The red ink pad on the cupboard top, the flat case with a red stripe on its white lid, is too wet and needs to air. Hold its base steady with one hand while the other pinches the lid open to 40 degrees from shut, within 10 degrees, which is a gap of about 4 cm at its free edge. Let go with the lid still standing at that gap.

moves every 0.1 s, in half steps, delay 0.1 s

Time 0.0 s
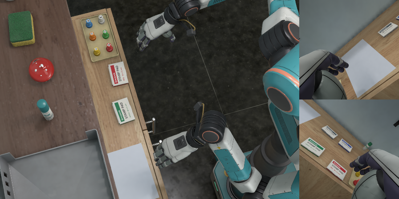C568 R503877455500600500404500473093t515490622i521603619m504605623r487605619l472601598e603831491 L515871355500600500596500527093t515510622i521397619m504395623r487394619l472399598e584879321

hold
Lm500501500
Li498500500m500515501r500508502l500502501
Li496500500m500539494r500536501l501519507
Li495500500m501558477r501558485l504543503
Lm502552466r503562465l509561482
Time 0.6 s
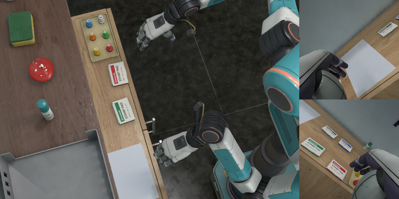C568 R503877455500600500404500473093t515490622i521603619m504605623r487605619l472601598e603831491 L515871355500600500596500527086t515510622i519397619m504421622r487415622l472408603e584878321

Lm502531470r504541461l509550468
Li499500500r503518471l507528470
Lm501504493r501503488l503508483
Lr500501495
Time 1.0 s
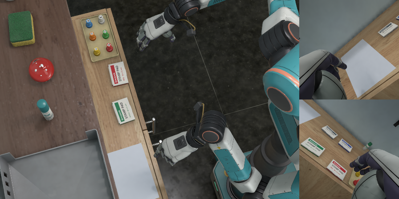C568 R503877455500600500404500473093t515490622i521603619m504605623r487605619l472601598e603831491 L515871355500600500596500527065t515510622i516397619m506463589r491468582l481467575e584879321

Rm500499500 Ll501500497
Ri498500500m500485501r500493502l500498501 Lr500501497
Ri496500500m500461494r500464501l501481507 Ll501500499
Ri495500500m501442477r501442485l504457503
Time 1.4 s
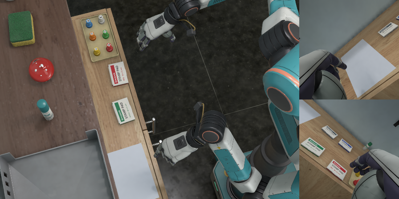C568 R503877455500600500404500473093t515490622i520603619m504597624r487602621l472600599e603831491 L515871355500600500596500527065t515510622i516397619m506464587r491468579l481467571e584879321

Rm502447465r503438464l509439482
Rm502469470r504459461l509450468
Ri499500500m501488483r503482471l507472470
Rm501497493l503492483
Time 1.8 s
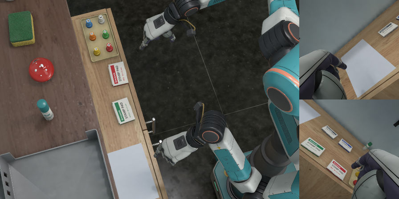C568 R503877455500600500404500473066t515490622i516603619m506538591r491534588l480536582e603831491 L515871355500600500596500527065t515510622i516397619m507464587r491468579l482468570e584879321

hold
R497494500499500499500t500504500i500497501r500500497l501500497 L494494511503500500500t500496500i500503501e489496500
R490486501496500499500t500508500i500494502e490508498 L484488527508502500500t500492500i500506502e473488498
R480478502493500498500t500510500i499491503l501500499e482518495 L469482546514504503500t500490500i500509503e456480498
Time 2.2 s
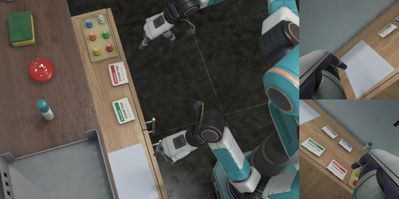C568 R502876455500600499404500473062t515492622i516602619m506537587r491531579l481533572e602830491 L514870357500600502596500527062t515508622i516398619m507464587r491468579l482468570e583878321

R470470504489502497500t500508500e470512498 L458476566520506503500t500495501i500504501m500500499e442470497
R465466504486502497500t500513501i500488502m500499498r500499498l501499498 L453474578523506503500t500480501i500519503m500501497r500501496l501501498e435462496
R463466505487500498500t500501500i500499500m500499500r500500499l501500500 L452476580524506502500t500498500i500501500m499500500r500500499l501500500e436460494
R466470505487500498500t500502500i500498501 L455480580525506503500t500499499i500501500m500500501l500500501e441460493
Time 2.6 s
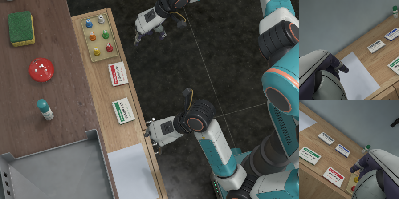C568 R495870455503599490404500474044t515504623i515590622m506536586r491531578l482532570e596832491 L504865372498599516597498523041t515494623i516411622m506464586r491469577l482468569e570872320

R463472505487502496500t500500499i499500500m500500501 L453482581525506503500r500500501e444456493
R459474503487502496500t500500499i500499500 L449484582525506503500e445452495
R457476505487502498500 L447486584525506503500e448450498
R460480505487502498500t500499500 L450488584524506505500e450448500
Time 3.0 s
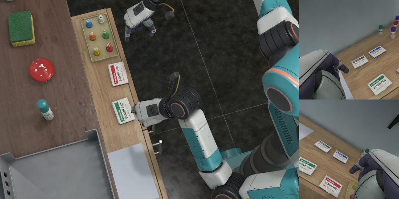C568 R486864455505598481403500474044t515504622i515590622m506536587r491532578l482532570e587828493 L493862390498594534598496518046t515497622i516408622m506464587r491469578l481468571e558862319

R460480505487502498500i500501500 L453488584524506505500e452446502
R455482499487500496500 L452492582525506503500e456446506
R449486496487500496500 L449494580525506503500e460444511
R452488496487502498500 L450494581525506503500e464442518
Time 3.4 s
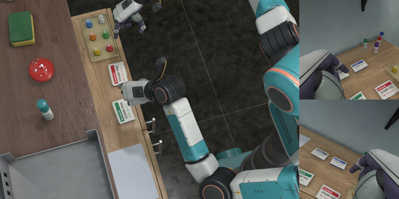C568 R477860456508595471403500475045t515504622i515591622m506536587r491532578l482532570e578823494 L482860410498587550599495513046t515497622i516408621m507464587r491469579l481468571e547850321

R456488495487502498500 L453496584527506505500e468442528
R461492494489502497500 L457498577524504505500e475446532
R465494489490502498500 L465498564520504503500e481452535
R478496488493500498500 L475498552514504503500e487462529
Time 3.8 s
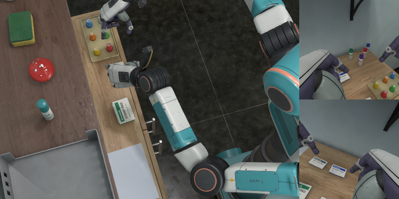C568 R467858454510592462403500476045t515504622i515591622m506536587r491532578l482532570e567813494 L472859427498577564600496508046t515497622i516408621m507464587r491469579l481468571e540837327

R490498487494500500500 L485498539511502503500e490470524
R499500490 L491500522507502502500e495482515
R500498494 L497498508e500492506
Le500498500
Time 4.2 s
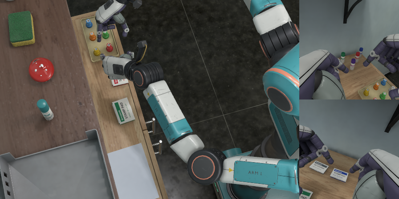C568 R465858452510591459403500476045t515504622i515591622m506536587r491532578l482532570e563808494 L469858434498572569600496506046t515497622i516408621m507464587r491469579l481468571e537830332

hold
hold
R500502500 L500502500
R500510500e501522499 L500510500e508532506
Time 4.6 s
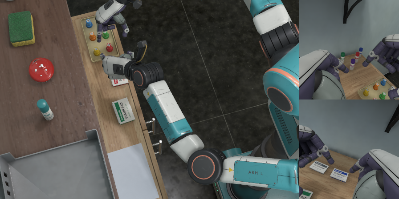C568 R465858452510591459403500476045t515504622i515591622m506536587r491532578l482532570e563807494 L469858435498572569600496506046t515497622i516408621m507464587r491469579l481468571e537829332

R500520500e503548497 L501520501e514556512
R503532500499500499500e503564497 L501532501e514564512
R500538500e501570496 L500538500e513566510
R501546499e500578494 L500548497e514572512
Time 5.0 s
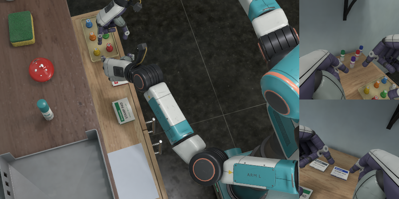C568 R465864452510591459403500476045t515504622i515591622m506536587r491532578l482532570e564816493 L469864435499572569600496506046t515497622i516408621m507464587r491469579l481468571e540839334

R501554499e502580493 L501554499e515572513
R500548500e500570494 L501548501e511562512
R500540500e499560496 L501540501e507556507
R500538500e499558496 L500538500e504554507
